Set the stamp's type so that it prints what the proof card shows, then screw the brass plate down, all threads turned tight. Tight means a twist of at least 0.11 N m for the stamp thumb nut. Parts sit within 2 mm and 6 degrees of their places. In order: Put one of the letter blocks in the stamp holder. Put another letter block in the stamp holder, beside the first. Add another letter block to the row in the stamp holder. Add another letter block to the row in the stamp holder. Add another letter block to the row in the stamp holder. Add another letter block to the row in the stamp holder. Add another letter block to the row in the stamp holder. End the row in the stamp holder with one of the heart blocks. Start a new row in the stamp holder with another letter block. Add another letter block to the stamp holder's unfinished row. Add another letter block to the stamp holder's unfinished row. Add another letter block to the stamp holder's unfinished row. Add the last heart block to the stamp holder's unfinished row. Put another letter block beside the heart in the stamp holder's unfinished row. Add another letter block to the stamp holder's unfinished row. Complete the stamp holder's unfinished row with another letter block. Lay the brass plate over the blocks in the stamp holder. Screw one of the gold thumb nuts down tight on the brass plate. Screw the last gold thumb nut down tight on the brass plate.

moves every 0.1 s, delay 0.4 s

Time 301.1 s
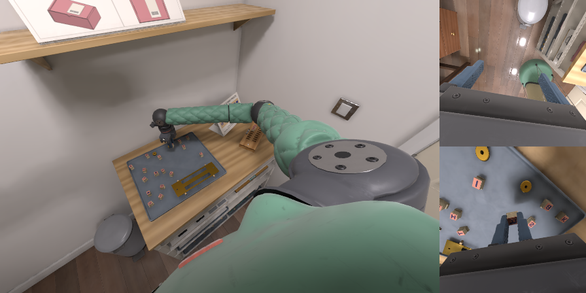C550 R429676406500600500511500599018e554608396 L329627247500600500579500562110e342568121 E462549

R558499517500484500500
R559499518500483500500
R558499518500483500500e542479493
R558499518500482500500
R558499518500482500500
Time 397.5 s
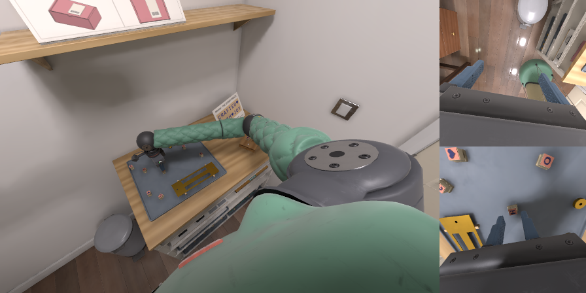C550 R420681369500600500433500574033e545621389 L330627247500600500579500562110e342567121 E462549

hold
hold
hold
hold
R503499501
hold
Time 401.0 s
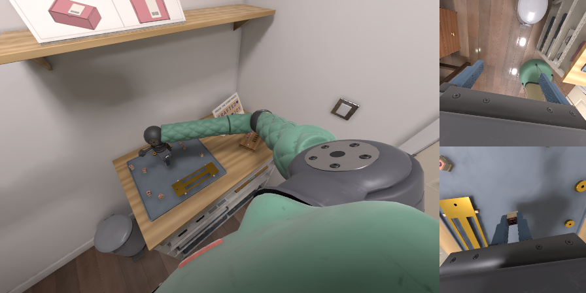C550 R431676374500600500432500573018e554617391 L330627247500600500579500562110e342567121 E462549

R558499528500496500500e550475496
R558499528500496500500e548474494
R559499528499496500500
R560499529499496500500
R559499529500495500500
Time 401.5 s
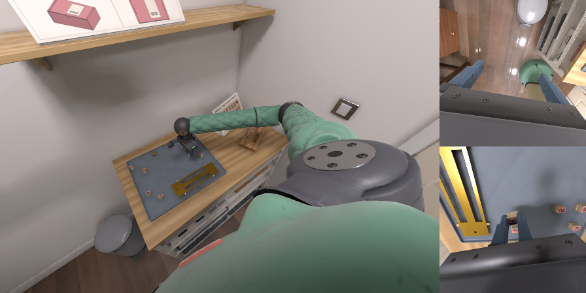C550 R461676389500600500427500569018e584606391 L329627247500600500579500562110e341567121 E462549

R560499529500495500500
R560500529500496500500
R558499528500496500500
R558499528500496500500
R559499528501496500500
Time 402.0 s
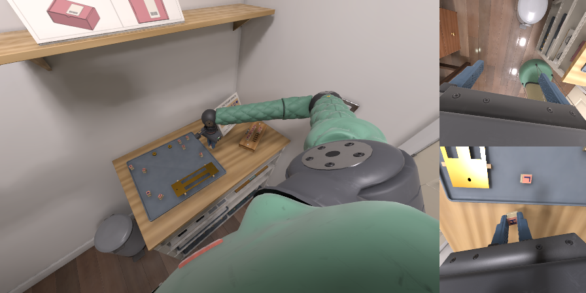C550 R492676404500600500422500562018e611591385 L329627247500600500579500562110e341567121 E462549

R558499528501495500500
R558499528500495499500
R558498528500496500500
R558498528500497500500
R556499526500498500500
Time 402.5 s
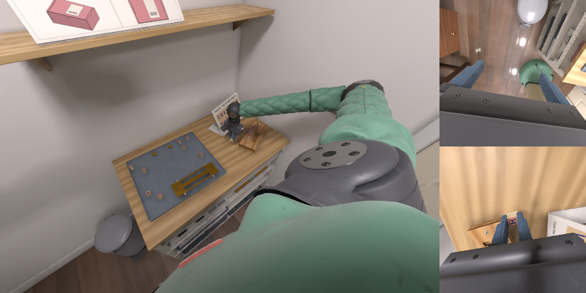C550 R524676420500600500417500556018e631575375 L328627247500600500579500562110e340568121 E462549

R553499525500498500500
R543501520501498500500
R533503515
R519505509
R509506503
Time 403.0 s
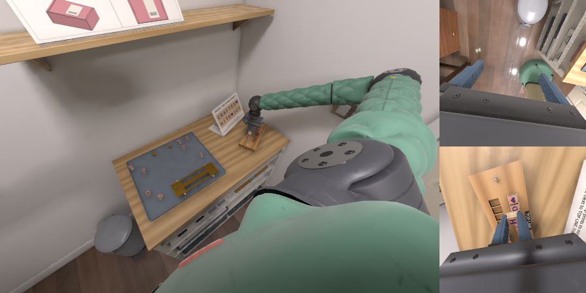C550 R555676435500600500414500550018e642562367 L328627247500600500579500562110e340568121 E462549

R503504500
R501501499
hold
hold
hold
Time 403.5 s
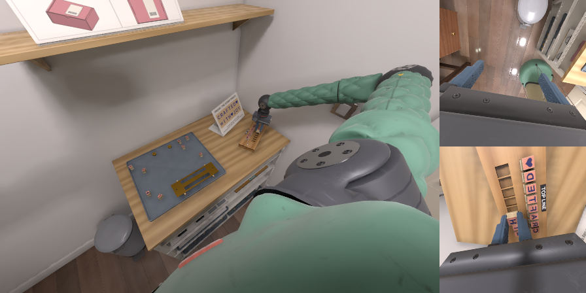C550 R567679441500600500413500549018e644559365 L328627247500600500579500562110e340568121 E462549

hold
R499498499
R498498498
R498498498
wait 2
R500501499
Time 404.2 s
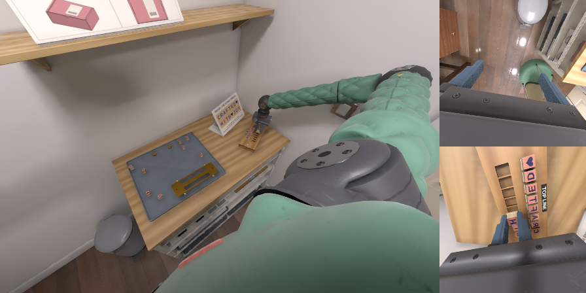C550 R567679441500600500413500549018e644559365 L328627247500600500579500562110e340568121 E462549

R500505499
R500508499
R501508499
R501506499
R500504499
R500503499
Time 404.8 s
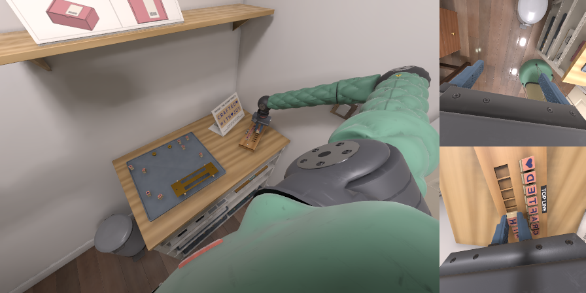C550 R567681441500600500413500549018e644560365 L328627247500600500579500562110e340568121 E462549

R500503499
R500503499
R500503499
hold
hold
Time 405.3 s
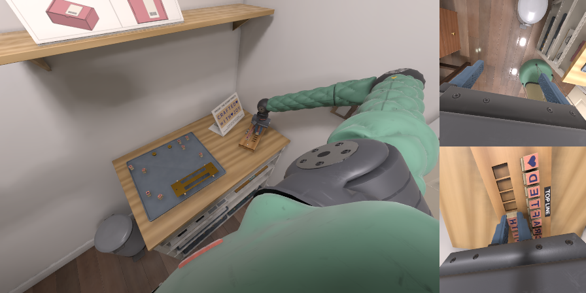C550 R567685441500600500413500549018e643562366 L328627247500600500579500562110e340568121 E462549

hold
R500498499500500500510
R500499499500500500509
hold
hold
R500497499
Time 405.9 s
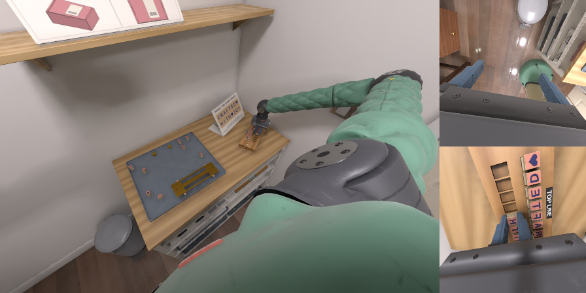C550 R567687441500600500413500549018e643563366 L328627247500600500579500562110e340568121 E462549

R500494499
R500489498
R499483498
R494481495500500500506
R488482491
R477487483
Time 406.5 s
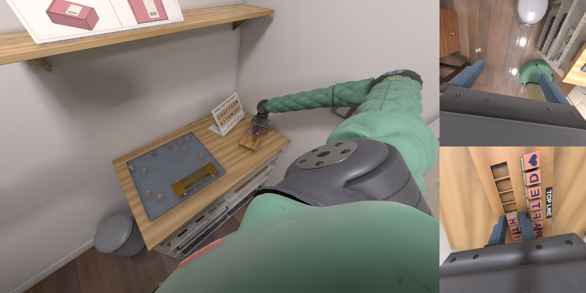C550 R567686441500600500413500549027e643562366 L328627247500600500579500562110e340568121 E462549

R465493476500501500500
R456497470500502500500
R450498466500503500500e486517512
R447499463500504500500e483519514
R447498463500505500500e480523515
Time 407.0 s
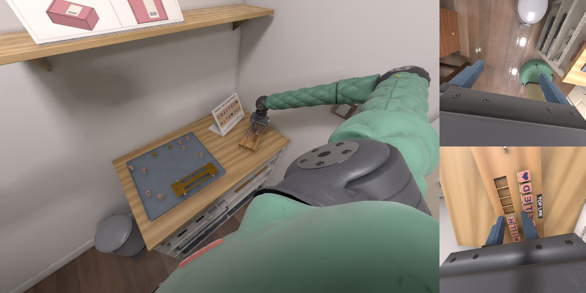C550 R561678437500600500413500549033e644560365 L328627247500600500579500562110e340568121 E462549

R447499462499505500500e478525516
R447499462500506500500
R448498464500506500500
R448499463500506500500
R447499463500506500500
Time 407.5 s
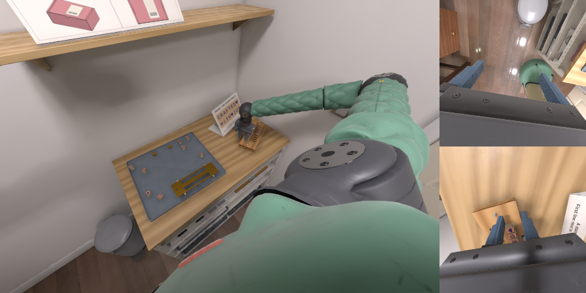C550 R535678420500600500416500555033e638568371 L328627247500600500579500562110e340568121 E462549

R448499464500506500500
R449499464500506501500
R448499463500506501500e456533515
R448499464500506500500e452533515
R448499465500506500500e450534512
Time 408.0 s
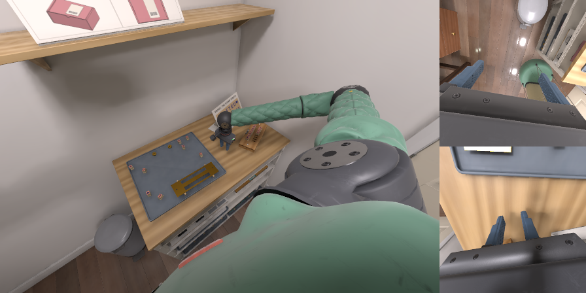C550 R505678400500600500423500564033e623583379 L328627247500600500579500562110e340568121 E462549

R447499462499506500500e446535510
R448499463500506500500e445534507
R449499464500506500500e443532505
R449499464500506501500e442529502
R449499465500506501500
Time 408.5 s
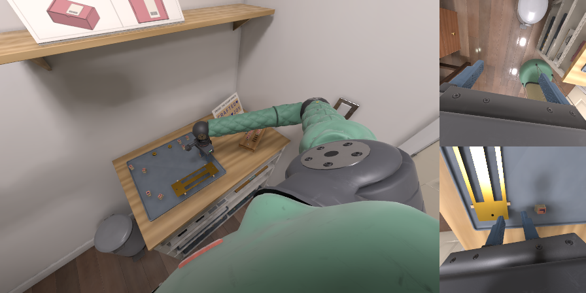C550 R477678381500600500431500572033e601600386 L329627247500600500579500562110e341568121 E462549

R450499465500505500500
R448499463500505500500
R449499464500505500500
R450499465500503501500
R451499466500503501500
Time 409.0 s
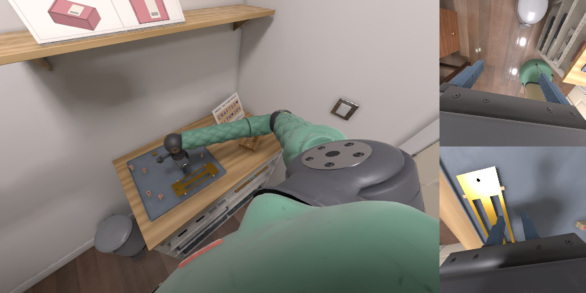C550 R448678362500600500440500580033e572617389 L329627247500600500579500562110e341568121 E462549

R459500471
R466502475500501501500
R479504485
R489507492500501500500
R497506497
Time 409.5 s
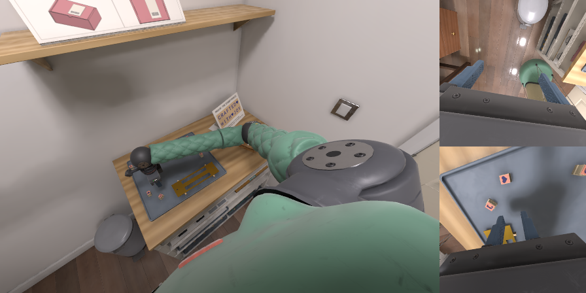C550 R421679343500600500446500584033e540629384 L329627247500600500579500562110e342567121 E462549

R500504499
hold
hold
hold
hold
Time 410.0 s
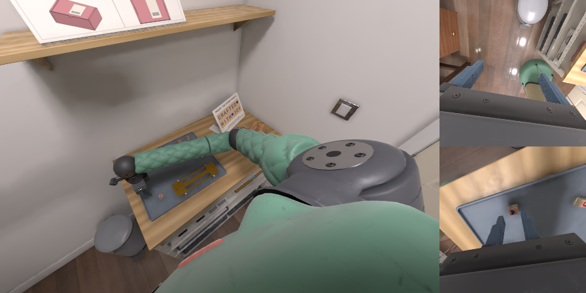C550 R409682335501600500448500585033e528633379 L330627247500600500579500562110e342567121 E462549

hold
R503499501
hold
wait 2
R501503500
R500508500e496501500
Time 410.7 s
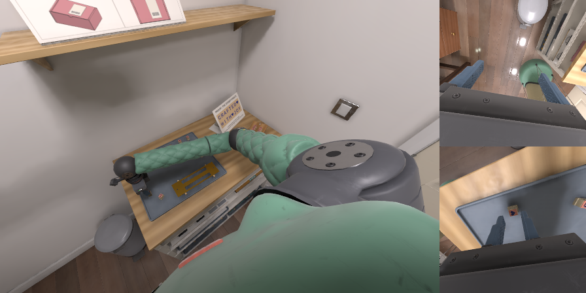C550 R409682335500600500448500585033e528633379 L330627247500600500579500562110e342568121 E462549

R500513499
R500516500500500501495
R501514500
R502510500500500500500
R501504500
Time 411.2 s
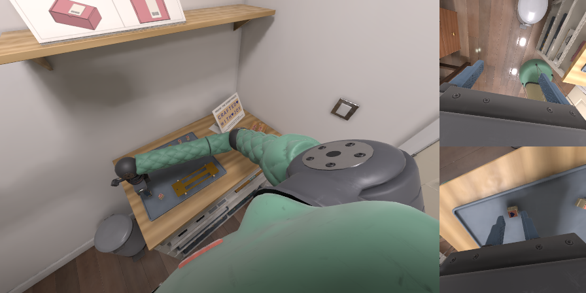C550 R409685336500600500448500585033e528633379 L330627247500600500579500562110e342567121 E462549

R501501499
hold
R501499500500500500481
hold
hold
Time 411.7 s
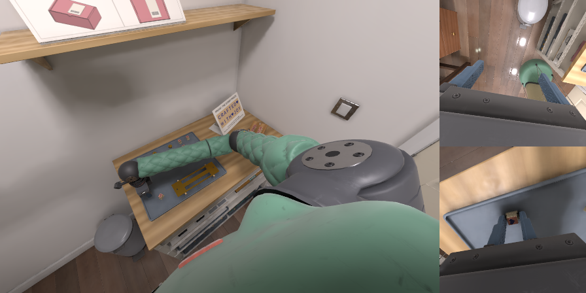C550 R409691336500600500448500585028e528635378 L330627247500600500579500562110e342567121 E462549

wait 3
R502494499
R502489499
R502478501
R503470502
R510469506500501500500
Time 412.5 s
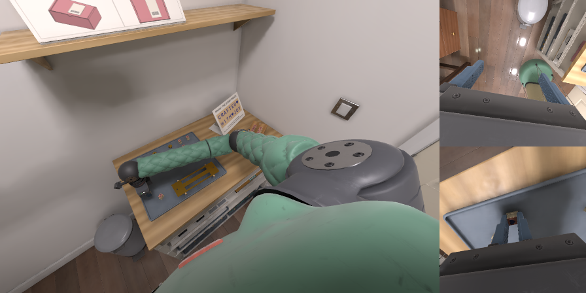C550 R409691336500600500448500585018e528635378 L330627247500600500579500562110e342567121 E462549

R519475510500503500500
R530484519500506500500
R540493525500509500500
R548498531500514500500
R551499533500518500500
